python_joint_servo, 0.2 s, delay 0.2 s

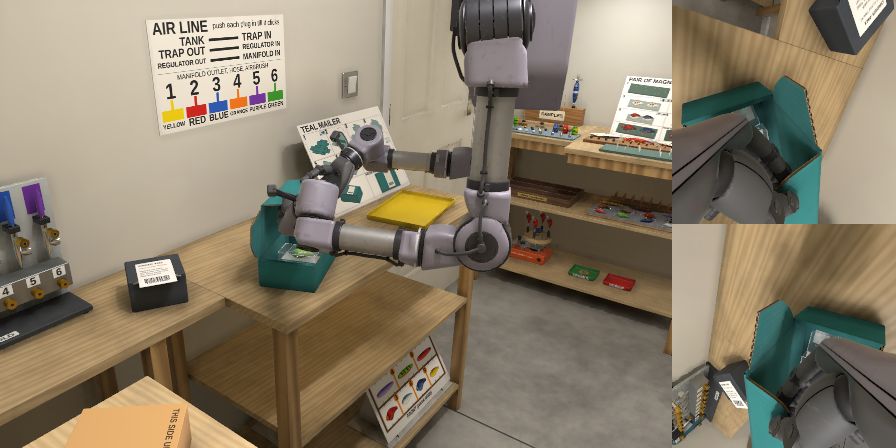R joints -7 8 99 -118 58 -81, 462 -71 199, 48 87 12, 23 0 -97, 0, tips 14 36 123, 21 51 124, 5 47 122, -12 42 56, -28 39 52. L joints -8 7 99 -119 59 -81, 461 64 199, 48 -87 12, -23 1 97, 0, tips 14 -36 123, 21 -51 124, 5 -47 122, -12 -41 57, -28 -39 52. Torso joints 776. Base. Camera 28 1185 638, 25 -89 -38, -96 -27 0
right.servo_j([-0.131, 0.147, 1.727, -2.061, 1.019, -1.412])
right.gripper.move(0.000)
right.move_thumb(0.014, 0.036, 0.123)
right.move_index(0.021, 0.051, 0.124)
right.move_middle(0.005, 0.047, 0.122)
right.move_ring(-0.012, 0.042, 0.056)
right.move_little(-0.028, 0.039, 0.052)
left.servo_j([-0.134, 0.127, 1.733, -2.079, 1.025, -1.407])
left.gripper.move(0.000)
left.move_thumb(0.014, -0.036, 0.123)
left.move_index(0.021, -0.051, 0.124)
left.move_middle(0.005, -0.047, 0.122)
left.move_ring(-0.012, -0.041, 0.057)
left.move_little(-0.028, -0.039, 0.052)
torso.move(0.776)
base.move(0.000, 0.000, 0.000)

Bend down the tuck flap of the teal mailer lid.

right.servo_j([-0.166, 0.046, 1.497, -1.664, 0.780, -2.181])
right.move_thumb(0.019, 0.064, 0.110)
right.move_index(0.020, 0.039, 0.119)
right.move_middle(0.005, 0.035, 0.114)
right.move_ring(-0.012, 0.043, 0.056)
right.move_little(-0.028, 0.040, 0.050)
left.servo_j([-0.170, 0.029, 1.501, -1.679, 0.778, -2.187])
left.move_thumb(0.019, -0.065, 0.110)
left.move_index(0.020, -0.038, 0.118)
left.move_middle(0.005, -0.036, 0.115)
left.move_ring(-0.011, -0.041, 0.057)
left.move_little(-0.027, -0.039, 0.052)
